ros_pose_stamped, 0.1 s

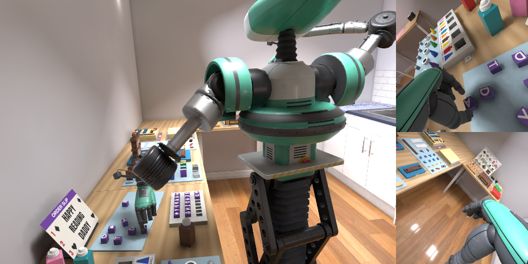R 413 -241 526, 0 0 -100, 100 0 0, 96, tips 15 -12 123, 21 106 124, 4 106 125, -13 107 122, -28 104 102. L 163 485 46, -1 0 -100, 99 -16 -1, 19, tips 15 -23 125, 16 -70 125, 6 -44 74, -10 -41 66, -22 -39 60. Base. Camera -696 509 606, 93 -28 -25, -30 -95 -5
right_pose: {position: {x: 0.4132, y: -0.2410, z: 0.5260}, orientation: {x: -0.707, y: -0.707, z: 0.000, w: 0.001}}
right_gripper: {position: 0.0960}
right_thumb: {thumb_x: 0.0149, thumb_y: -0.0120, thumb_z: 0.1231}
right_index: {index_x: 0.0211, index_y: 0.1056, index_z: 0.1242}
right_middle: {middle_x: 0.0039, middle_y: 0.1063, middle_z: 0.1253}
right_ring: {ring_x: -0.0126, ring_y: 0.1067, ring_z: 0.1216}
right_little: {little_x: -0.0282, little_y: 0.1043, little_z: 0.1022}
left_pose: {position: {x: 0.1632, y: 0.4846, z: 0.0463}, orientation: {x: -0.760, y: -0.650, z: 0.003, w: 0.001}}
left_gripper: {position: 0.0185}
left_thumb: {thumb_x: 0.0154, thumb_y: -0.0233, thumb_z: 0.1246}
left_index: {index_x: 0.0155, index_y: -0.0699, index_z: 0.1253}
left_middle: {middle_x: 0.0063, middle_y: -0.0436, middle_z: 0.0738}
left_ring: {ring_x: -0.0098, ring_y: -0.0407, ring_z: 0.0660}
left_little: {little_x: -0.0216, little_y: -0.0394, little_z: 0.0596}
base: {forward: 0.0000, left: 0.0000, turn_left: 0.000}

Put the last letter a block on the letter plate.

right_pose: {position: {x: 0.4135, y: -0.2409, z: 0.5259}, orientation: {x: -0.707, y: -0.707, z: 0.001, w: 0.001}}
left_pose: {position: {x: 0.1650, y: 0.4848, z: 0.0345}, orientation: {x: -0.763, y: -0.646, z: -0.002, w: 0.000}}
left_gripper: {position: 0.0183}
left_thumb: {thumb_x: 0.0154, thumb_y: -0.0248, thumb_z: 0.1245}
left_index: {index_x: 0.0157, index_y: -0.0690, index_z: 0.1253}
left_middle: {middle_x: 0.0060, middle_y: -0.0437, middle_z: 0.0745}
left_ring: {ring_x: -0.0098, ring_y: -0.0407, ring_z: 0.0661}
left_little: {little_x: -0.0206, little_y: -0.0390, little_z: 0.0593}
base: {forward: -0.0001, left: 0.0000, turn_left: 0.000}
